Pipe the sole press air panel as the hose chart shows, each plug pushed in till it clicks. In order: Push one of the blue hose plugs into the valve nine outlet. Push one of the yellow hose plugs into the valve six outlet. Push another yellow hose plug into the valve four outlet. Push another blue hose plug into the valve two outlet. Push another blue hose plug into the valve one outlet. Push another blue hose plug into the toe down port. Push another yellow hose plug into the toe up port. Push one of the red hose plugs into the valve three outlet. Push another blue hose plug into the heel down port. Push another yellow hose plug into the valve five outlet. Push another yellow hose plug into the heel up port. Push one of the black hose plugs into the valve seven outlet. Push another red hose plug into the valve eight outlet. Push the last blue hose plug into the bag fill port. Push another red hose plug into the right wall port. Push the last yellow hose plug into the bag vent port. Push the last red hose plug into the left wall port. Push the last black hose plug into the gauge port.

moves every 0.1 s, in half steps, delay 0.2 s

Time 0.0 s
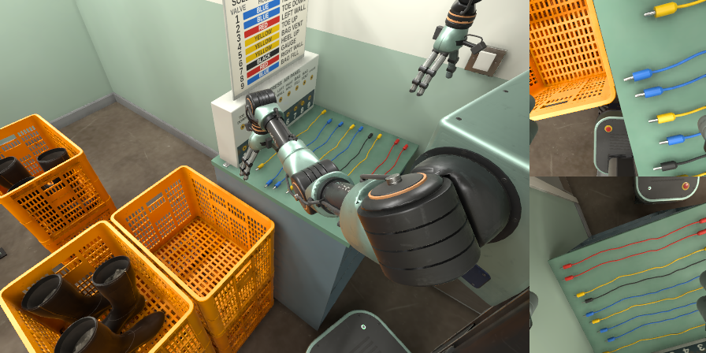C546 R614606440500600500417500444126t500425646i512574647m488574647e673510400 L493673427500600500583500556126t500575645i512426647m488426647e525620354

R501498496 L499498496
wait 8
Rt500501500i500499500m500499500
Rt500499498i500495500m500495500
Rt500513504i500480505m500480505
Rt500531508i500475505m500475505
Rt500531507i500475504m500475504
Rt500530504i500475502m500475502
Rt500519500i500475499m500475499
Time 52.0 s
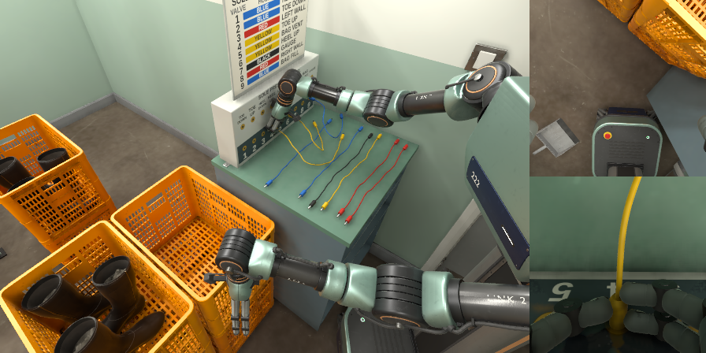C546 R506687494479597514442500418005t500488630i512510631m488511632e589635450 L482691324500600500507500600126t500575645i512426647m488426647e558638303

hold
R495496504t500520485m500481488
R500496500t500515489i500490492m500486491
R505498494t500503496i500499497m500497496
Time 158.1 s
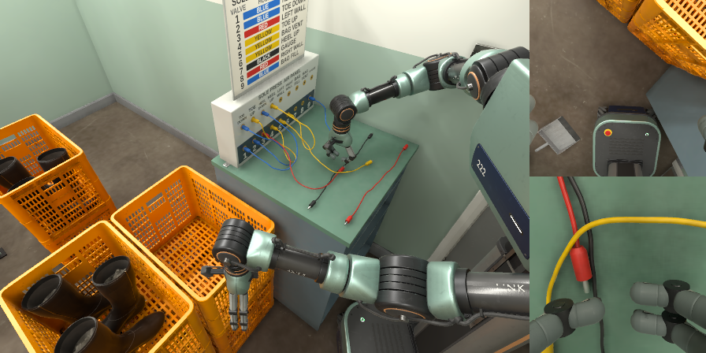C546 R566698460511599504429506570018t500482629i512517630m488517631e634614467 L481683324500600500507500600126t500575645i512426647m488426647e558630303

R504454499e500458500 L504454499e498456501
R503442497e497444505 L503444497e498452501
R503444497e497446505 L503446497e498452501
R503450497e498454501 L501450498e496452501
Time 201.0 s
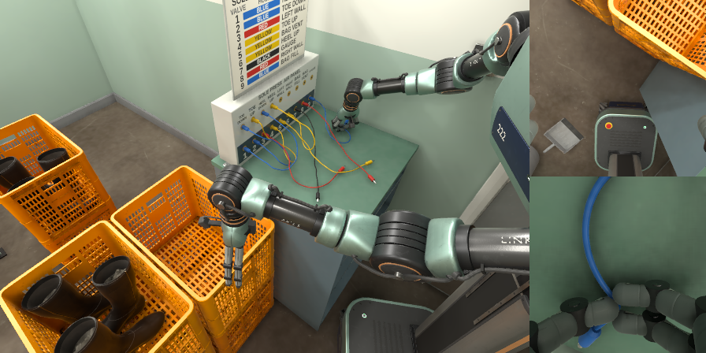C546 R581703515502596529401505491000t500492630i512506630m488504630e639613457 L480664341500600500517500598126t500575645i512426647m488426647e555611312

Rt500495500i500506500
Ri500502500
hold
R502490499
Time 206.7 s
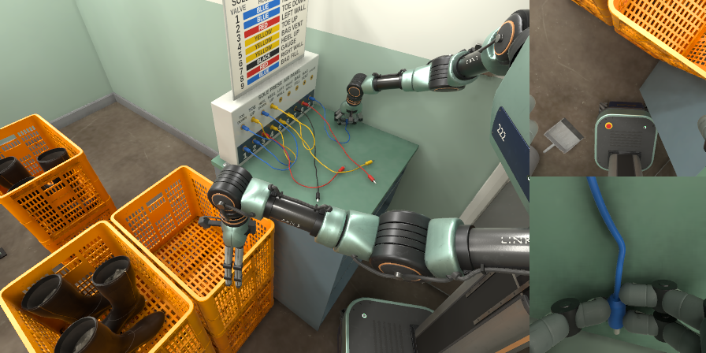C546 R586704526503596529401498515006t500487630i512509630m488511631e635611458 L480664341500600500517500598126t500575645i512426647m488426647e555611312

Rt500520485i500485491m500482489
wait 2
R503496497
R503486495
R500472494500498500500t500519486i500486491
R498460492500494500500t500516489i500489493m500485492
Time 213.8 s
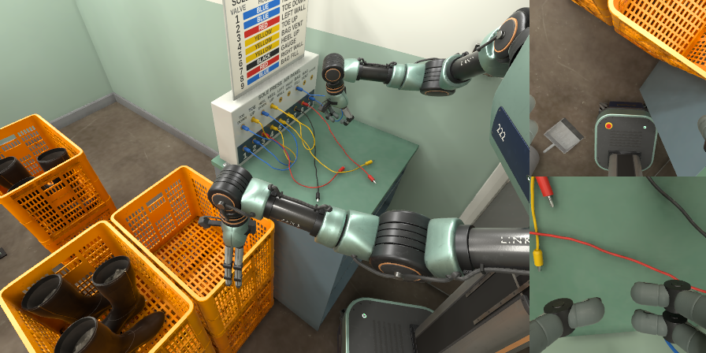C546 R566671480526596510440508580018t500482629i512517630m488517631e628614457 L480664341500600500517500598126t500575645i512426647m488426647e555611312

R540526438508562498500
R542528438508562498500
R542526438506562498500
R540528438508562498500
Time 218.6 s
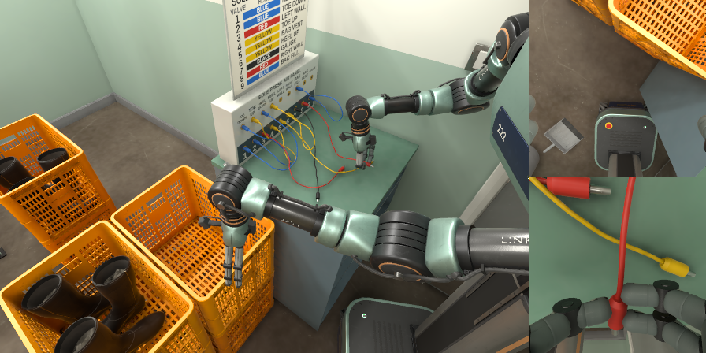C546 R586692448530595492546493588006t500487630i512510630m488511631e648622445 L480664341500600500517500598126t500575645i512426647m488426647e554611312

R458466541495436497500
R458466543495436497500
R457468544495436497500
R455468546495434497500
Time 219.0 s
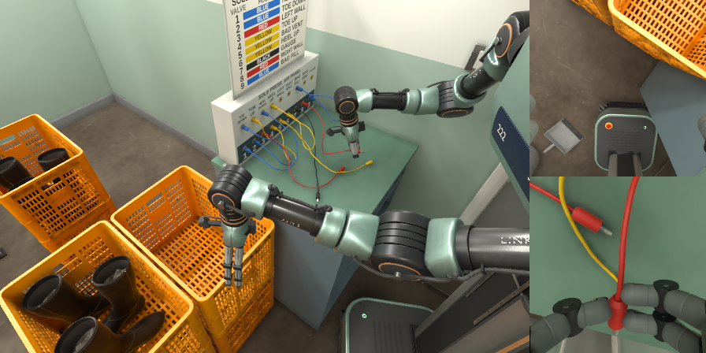C546 R577685457532595503503496600006t500487630i512510630m488511631e639624445 L480664341500600500517500598126t500575645i512426647m488426647e555611312

R457470546495434497500
R457470546497434497500t500515490i500489494m500486492
R459470545497436497500
R457470546495436497500
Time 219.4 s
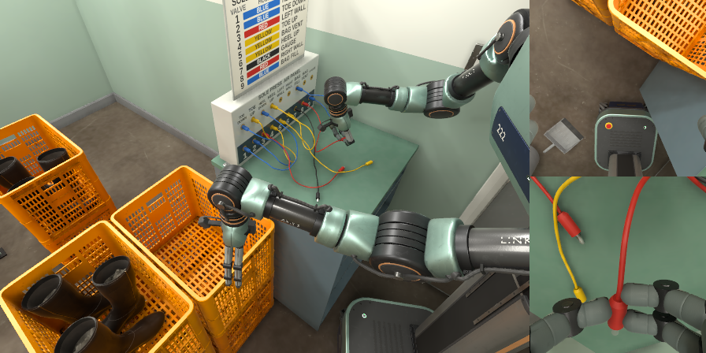C546 R568679467530594514458500591006t500487630i512510630m488511631e630625445 L480664341500600500517500598126t500575645i512426647m488426647e555611312

R459472545495436497500
R460472547495436497500
R460474547495436497500
R460472547495434497500
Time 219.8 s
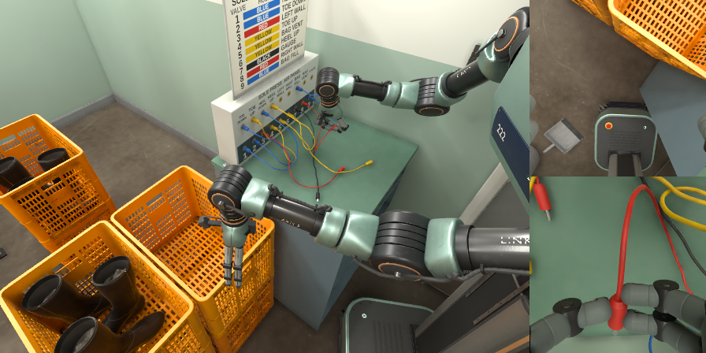C546 R558674477524594523422504563006t500487630i512510630m488511631e623623446 L480664341500600500517500598126t500575645i512426647m488426647e555611312

R461474545497436497500
R461474547498434499500
R463476544498436499500
R463478544498436499500
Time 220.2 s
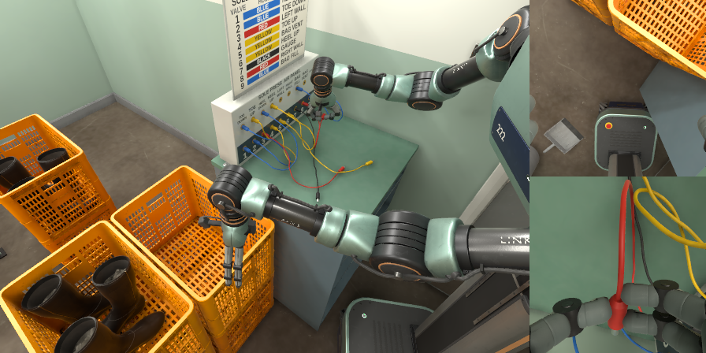C546 R549669487514595529403508521006t500487630i512510630m488511631e619620449 L480664341500600500517500598126t500575645i512426647m488426647e555611312

R463478544498436499500
R463478544500434500500
R465480544500434500500
R467482543500436500500
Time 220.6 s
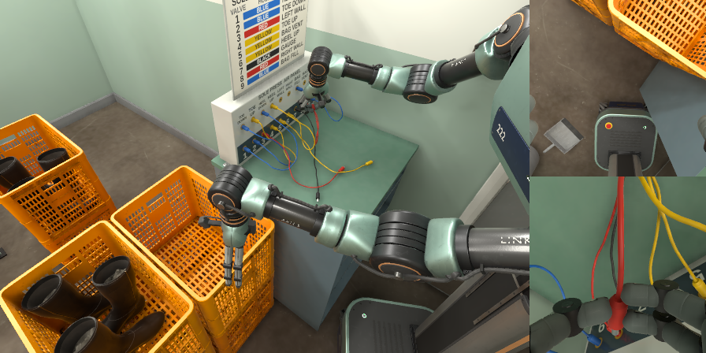C546 R541665497502595530403509476006t500487630i512510630m488511631e616616453 L480664341500600500517500598126t500575645i512426647m488426647e555611312

R466486541502436499500
R467488539502438499500
R476494526502452499500
R484498517502464499500
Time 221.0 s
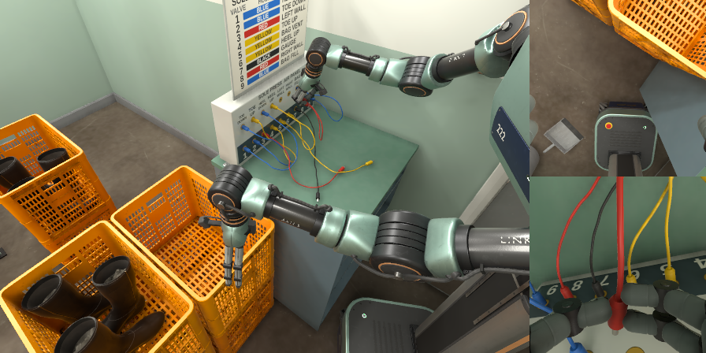C546 R533662507489595528424510436006t500487630i512510630m488511631e613612456 L480664341500600500517500598126t500575645i512426647m488426647e555611312

R493500506
hold
R501496496
hold
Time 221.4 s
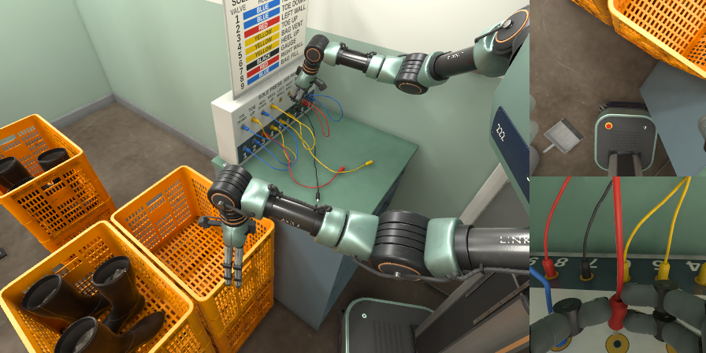C546 R530662510484595525439511421006t500487630i512510630m488511631e610610457 L480664341500600500517500598126t500575645i512426647m488426647e555611312

hold
R503496497500498500500
R502496499
R496492507499488498500
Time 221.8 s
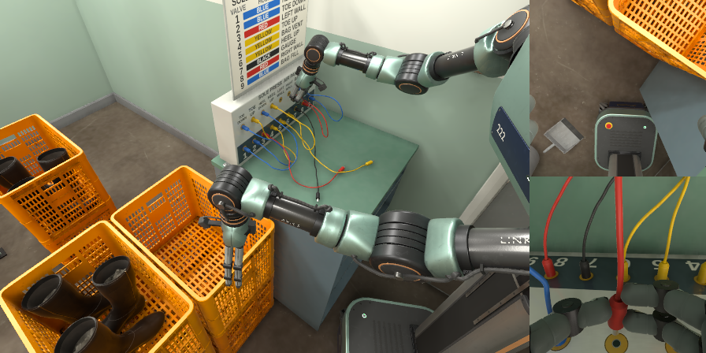C546 R530662510484595526439511422006t500487630i512510630m488511631e610610457 L480664341500600500517500598126t500575645i512426647m488426647e555611312

R489490512498480499500
R487492512498484499500
R490498507
R493502504
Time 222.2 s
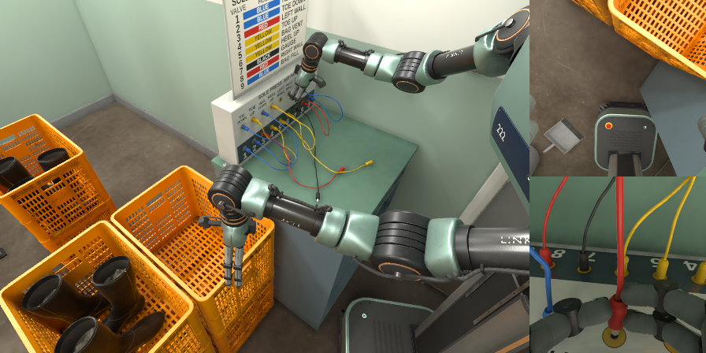C546 R528661512482596523447510416006t500487630i512510630m488511631e608609457 L480664341500600500517500598126t500575645i512426647m488426647e555611312

R497502503502500499500
R495500506
R492498507
R490498507
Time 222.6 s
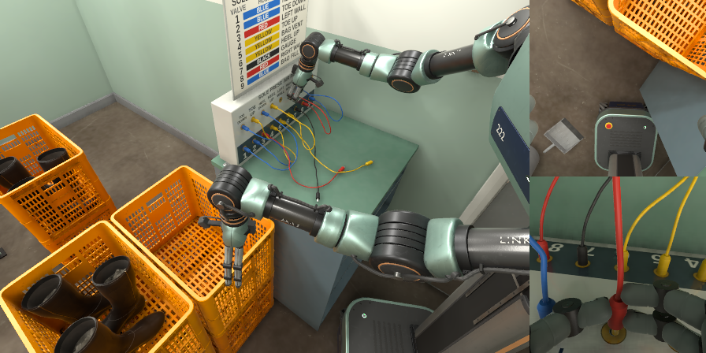C546 R526662514483596523448511415006t500487630i512510630m488511631e604608456 L480664341500600500517500598126t500575645i512426647m488426647e555611312

R488496508
R486494510t500517488i500487493m500484490
R484494511t500519487i500486492m500483489
R482494511t500520486i500485491m500482489
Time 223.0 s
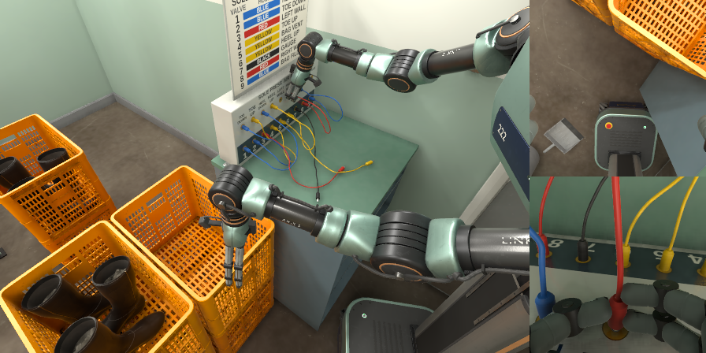C546 R524663515483596523448511415006t500488630i512510630m488511632e600607456 L480664341500600500517500598126t500575645i512426647m488426647e555611312

R482494511
hold
R489494505
hold
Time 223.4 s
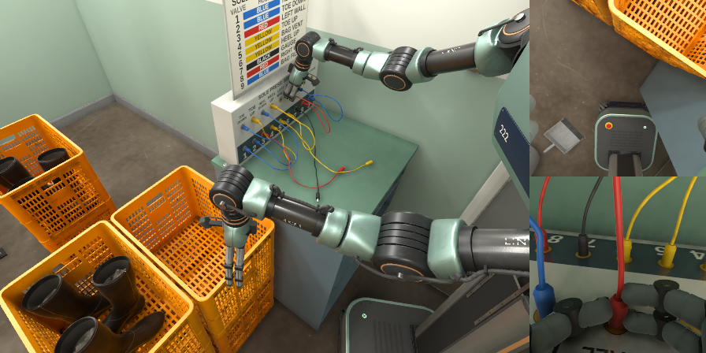C546 R523663516483596522448511416005t500488630i512511630m488511632e596605455 L481664341500600500517500598126t500575645i512426647m488426647e555611312

hold
R494494502t500517487i500486492m500483490
R499494498t500509493i500494496m500492494
R505496494t500498499i500503500m500502498
R509494489t500494500i500506500m500506499
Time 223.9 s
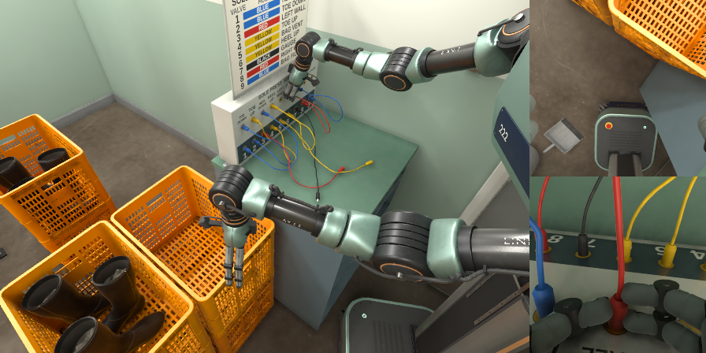C546 R523663516483596523448511416006t500488630i512510630m488511632e596605455 L481664341500600500517500598126t500575645i512426647m488426647e554611312

R514484483t500494501i500507501m500507500
R519474480t500495500
R520470482500508500500i500502500m500502500
R522474481500516500500t500500499
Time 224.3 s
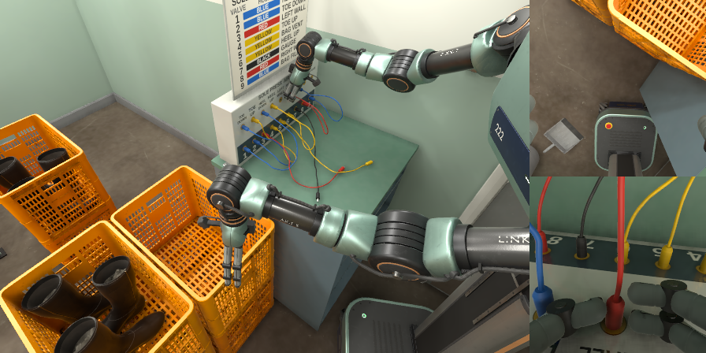C546 R524661515483596523448511415016t500482630i512516630m488516631e600607456 L480664341500600500517500599126t500575645i512426647m488426647e555611312

R529482471502530499500t500501500
R542486459504542499500
R551496448505548496500
R556504442507552494500
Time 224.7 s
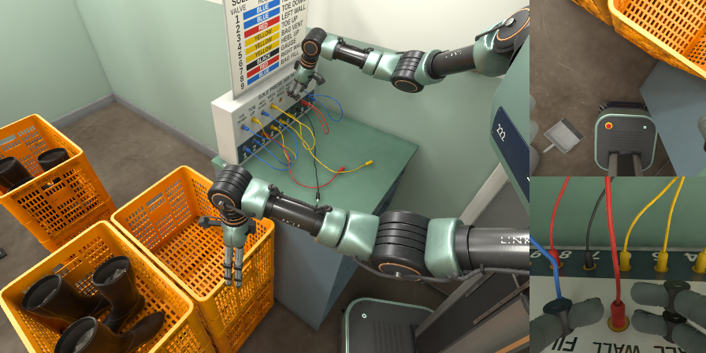C546 R529657510487595526435512425018t500482629i512517630m488517631e607608457 L480664341500600500517500598126t500575645i512426647m488426647e555611312

R563516436507554494500
R565520435509554495500
R570528434510556497500
R573532435510558499500
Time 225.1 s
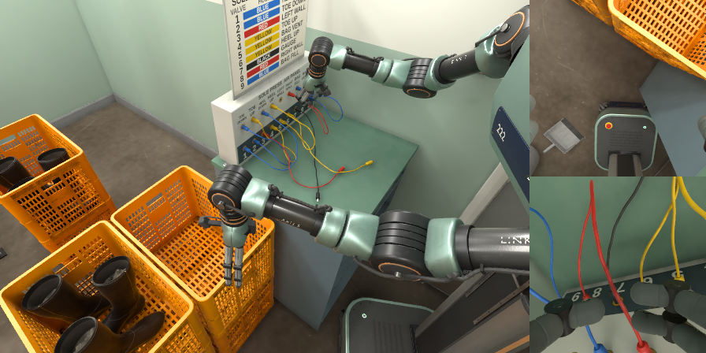C546 R541659499501594534413517453018t500482630i512517630m488517631e616613456 L480664341500600500517500598126t500575645i512426647m488426647e555611312

R575536436509558502500
R575536436510556505500
R576538438509554508500
R576540440509554510500
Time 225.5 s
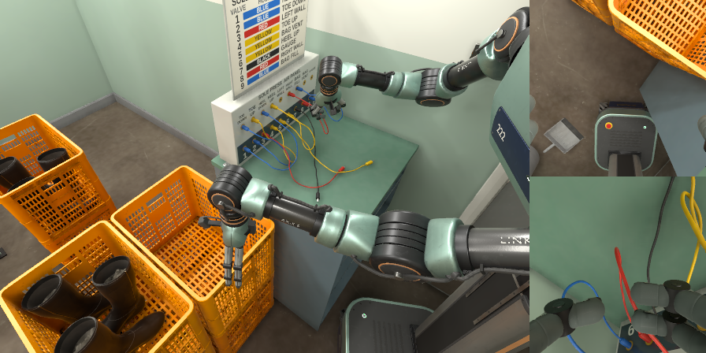C546 R556666486515592537402519492018t500482630i512517630m488517631e625619452 L480664341500600500517500598126t500575645i512426647m488426647e555611312

R574540445508552512500
R572542448506552515500
R571542450504552515500
R570540453503550516500
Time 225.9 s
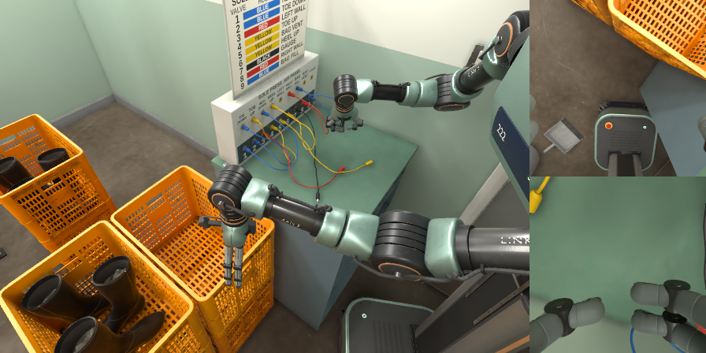C546 R571675474521591536405510530018t500482630i512517630m488517631e637621448 L480664341500600500517500598126t500575645i512426647m488426647e555611312

R570544455501550518500
R567546460500550521500
R562552463500552521500
R555552467499552519500
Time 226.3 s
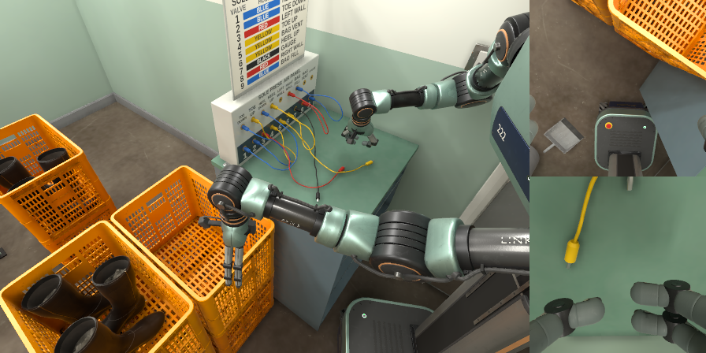C546 R585684465522593531421499561018t500482630i512517630m488517631e650618448 L480664341500600500517500598126t500575645i512426647m488426647e555611312

R537542477500540513500
R519528488498526507500
R505512494499512502500
hold
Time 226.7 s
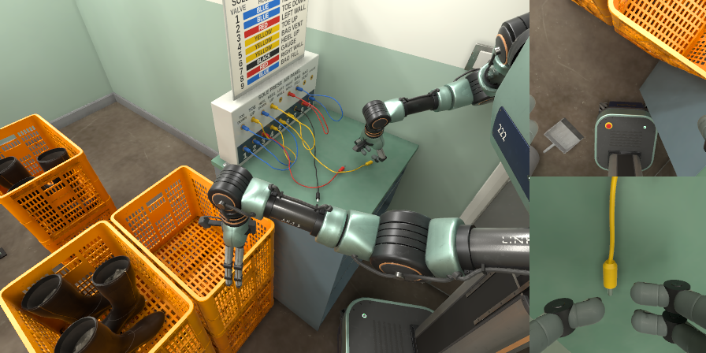C546 R595694459520595524444491583018t500482630i512517630m488517631e659615447 L480664341500600500517500598126t500575645i512426647m488426647e554611312

hold
hold
R502514499500502500500
R500532500
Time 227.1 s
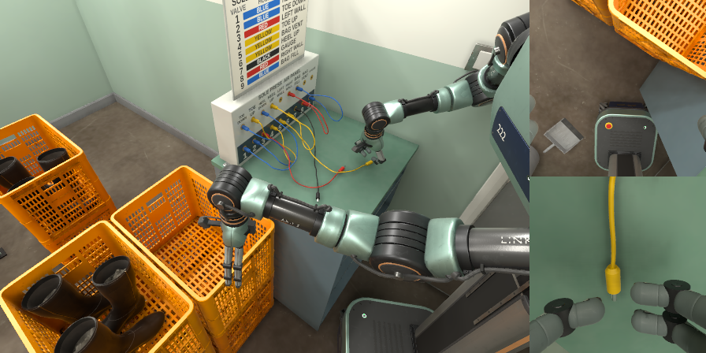C546 R595695459520595523447491585018t500482630i512517630m488517631e659616446 L480664341500600500517500598126t500575645i512426647m488426647e554611312

R500538500500502500500
R499532498
R499524498
R501516498
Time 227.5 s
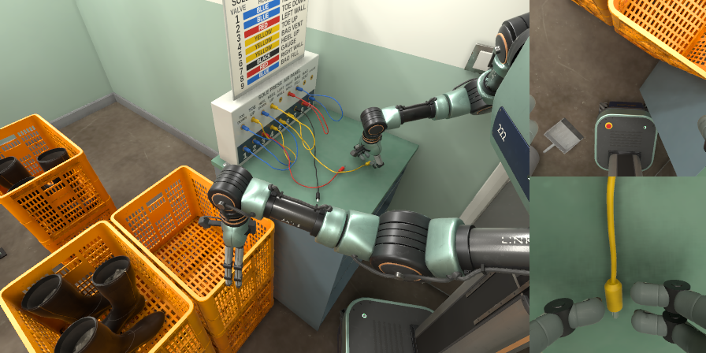C546 R595701460521595522449491585018t500482630i512517630m488517631e658620442 L480664341500600500517500598126t500575645i512426647m488426647e554611312

R502508499
hold
Ri500500501
hold
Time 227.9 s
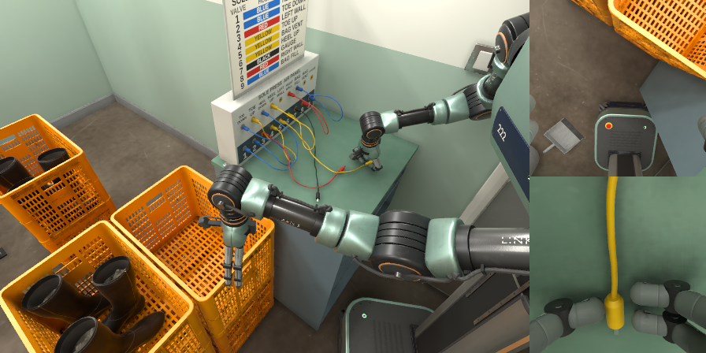C546 R595705460521595522449491585018t500482629i512517630m488517631e657622439 L480664341500600500517500598126t500575645i512426647m488426647e554611312

Rt500504500i500497501m500496500
Ri500496501m500495500
R501498498t500504500i500496501m500495500
Rt500504500i500496501m500495500
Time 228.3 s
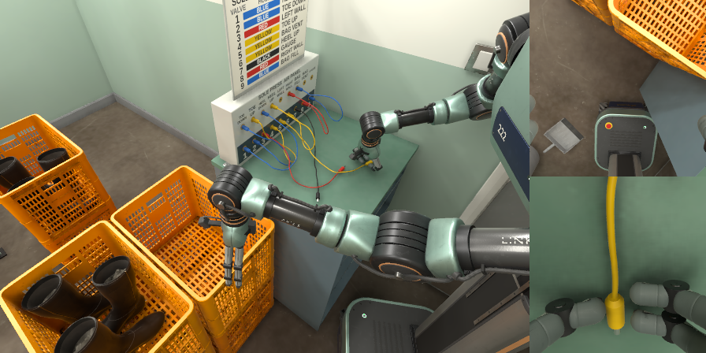C546 R595705460521595522449491585015t500484629i512516630m488516631e657622439 L480664341500600500517500598126t500575645i512426647m488426647e554611312

Ri500496501m500495500
Rt500498500i500496501m500499500
Rt500499499i500500501m500499499
Rt500508495i500494497m500493496
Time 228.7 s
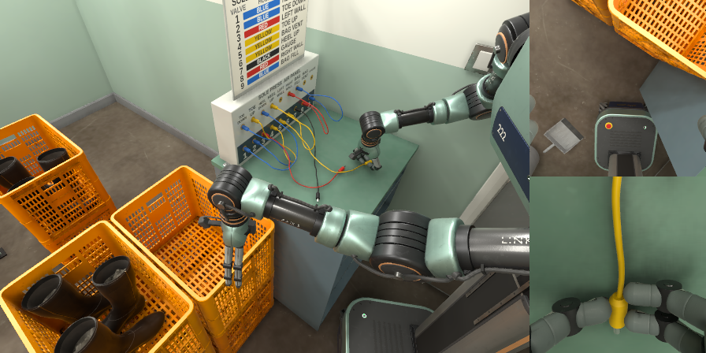C546 R594704460520595522449491585008t500487630i512512630m488512631e657622439 L480664341500600500517500598126t500575645i512426647m488426647e554611312

Rt500516490i500489493m500487492
Rt500520487i500485491m500484490
Rm500483490
hold
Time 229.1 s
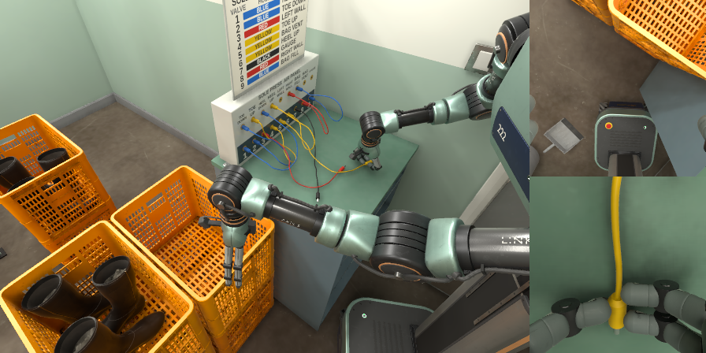C546 R594704460521595522449491585007t500487629i512510630m488511631e657622439 L480664341500600500517500598126t500575645i512426647m488426647e554611312

Rt500518488i500487492m500484491
Rt500519486i500485491m500482490
hold
Rm500482489
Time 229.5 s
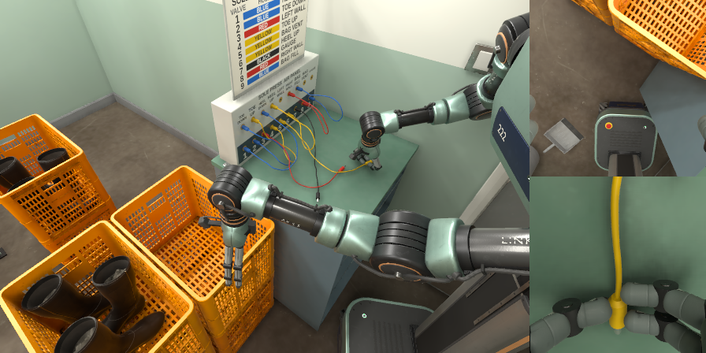C546 R594704460521595522449491585006t500487630i512510630m488512631e657622439 L480664341500600500517500598126t500575645i512426647m488426647e554611312

R501498498t500520486
R501486498
R499474496500498500500
R496466499499492498500t500517488i500487492m500483491
R488460503500482494500t500515490i500489493m500485492
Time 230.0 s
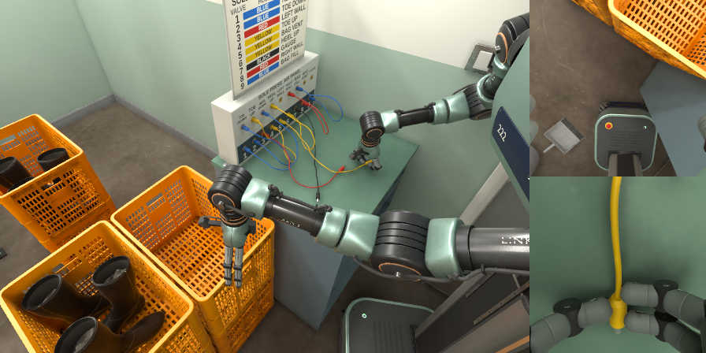C546 R594704459521595522449491585006t500488630i512510631m488512631e658622440 L480664341500600500517500598126t500575645i512426647m488426647e554611312

R475448520500464485500
R459434539498450480500
R452432556495444476500
R450436565495444474500
